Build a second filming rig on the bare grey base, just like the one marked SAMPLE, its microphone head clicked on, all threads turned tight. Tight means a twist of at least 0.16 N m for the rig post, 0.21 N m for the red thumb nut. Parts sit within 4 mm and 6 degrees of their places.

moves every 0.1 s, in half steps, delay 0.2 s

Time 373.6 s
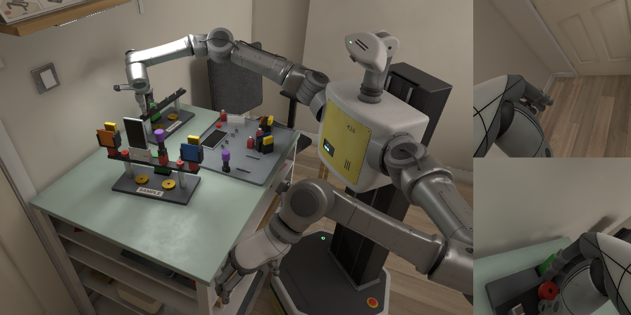C538 R401687573500600500468500595027t515529634i526572635m506573635r489544563e491611578 L507663355500600500593500538104t509510633i525388635m506387635r489387631e613631333

R503500499500388500500t500503500i499497500m501498500r500500505e555508583
R503498499497396501500t501504500i499495500m501496500
R503498499497406501500i500495500m500495500
R501496503496436503500t500503500i500495500m500495500
R501496503498472504500t500503501i500497500m499500500
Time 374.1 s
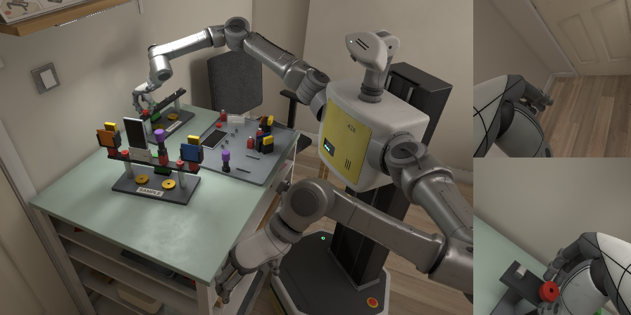C538 R401687573502600501403501526027t515529634i525571635m507573635r489543571e504614598 L507663355500600500593500538104t509510633i525388635m506387635r489387631e613631333

Ri500500499m500502500
Rt501510497i499494498m500494498r500500499
R503496499t502522492i498488496m500487496r500500497
Rt501518494i498489497m499490497
R503498499498530499500t501520493i498489496m499491496r500500497
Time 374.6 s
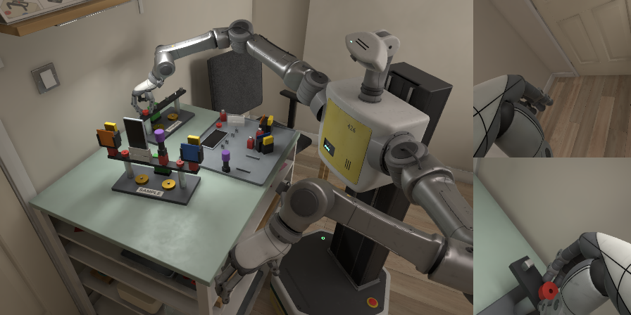C538 R401687573500600501400500506020t516532634i526568635m507569635r489543570e506616601 L507664355500600500593500538104t509510633i525388635m506387635r489387631e613631333

R503498499498568499500t502523492i498488496m499490496r500500497
R503496499500592500500t502523492m500490496r500500497e459466437
R503496499503604499500t502526490i498486495m500488495r500500497
R503496499503612499500t502528489i498485495m500487495r500501497
R503496499503616499500t502528489r500501497
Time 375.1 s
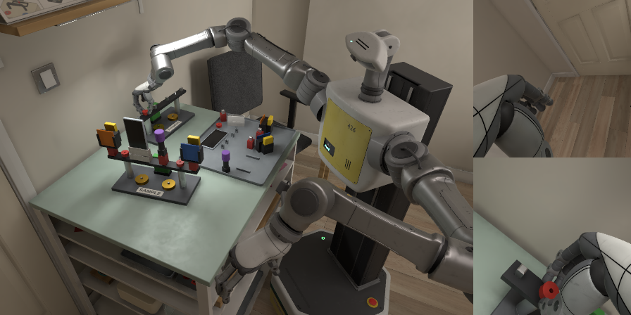C538 R401688573500600499421501561019t516533634i525567635m506568634r490543565e499610590 L507663355500600500593500538104t509510633i525388635m506387635r489387631e613631333

R503496499503616499500t501516495i499492497m500493497r500500499
R504496502503614499500t500502500i499500500m500499500r500499502
R504496500503592499500t500499500i499501500m500501500
R505498498501548498500i500501500
R505498498501492498500i500501500m500501500
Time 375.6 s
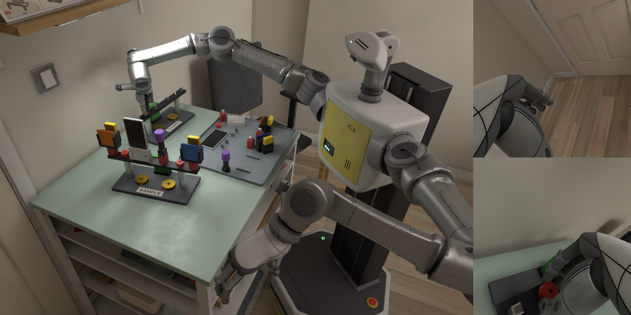C538 R400687573499600499502501600022t515531634i526568635m507569635r490544564e483618565 L507664355500600500593500538104t509510633i525388635m506387635r489387631e613631333

R504496500501436498500t500500499i500501500m500501500
R504496500500402500500t500497500i500504500m500504500e550448580
R504498500499390502500
R504498500499388502500t500498500m500502500
R503498499499386502500i500501500r500500503
